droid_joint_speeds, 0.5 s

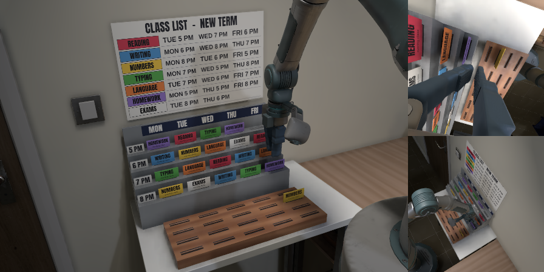R joints 18 48 97 1 30 -99, 599 -183 147, 7 -2 -100, -98 17 -7, 8. Torso joints 383. Camera -75 431 591, 81 -43 -39, -49 -87 -7

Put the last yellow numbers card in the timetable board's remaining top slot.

[0.13, 0.20, 0.23, -0.03, -0.30, -0.10, 0.90, 0.000]
